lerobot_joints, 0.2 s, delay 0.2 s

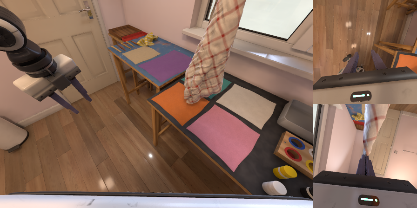R joints 121 50 -72 76 107 -59 -8, 615 -212 1422, 77 59 -26, -62 78 -8, 2. L joints 106 66 -94 121 94 -91 -65, 410 285 977, 13 0 -99, 86 -50 11, 50. Torso joints 339. Base. Camera 146 1 1303, 63 1 -77, 1 -100 0
{"right_j1.pos": 120.7, "right_j2.pos": 50.2, "right_j3.pos": -72.4, "right_j4.pos": 75.7, "right_j5.pos": 106.8, "right_j6.pos": -59.0, "right_j7.pos": -7.8, "right_grip.pos": 2, "left_j1.pos": 105.9, "left_j2.pos": 66.3, "left_j3.pos": -94.4, "left_j4.pos": 120.9, "left_j5.pos": 94.3, "left_j6.pos": -91.2, "left_j7.pos": -65.4, "left_grip.pos": 39, "t1.pos": 339.1, "forward.pos": 0.0, "left.pos": 0.0, "turn_left.pos": 0.0}

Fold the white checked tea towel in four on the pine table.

{"right_j1.pos": 121.0, "right_j2.pos": 49.9, "right_j3.pos": -72.4, "right_j4.pos": 75.5, "right_j5.pos": 106.7, "right_j6.pos": -59.3, "right_j7.pos": -7.6, "right_grip.pos": 0, "left_j1.pos": 105.9, "left_j2.pos": 66.4, "left_j3.pos": -94.4, "left_j4.pos": 120.9, "left_j5.pos": 94.3, "left_j6.pos": -91.1, "left_j7.pos": -65.4, "left_grip.pos": 39, "t1.pos": 339.2, "forward.pos": -0.3, "left.pos": 0.0, "turn_left.pos": 0.0}
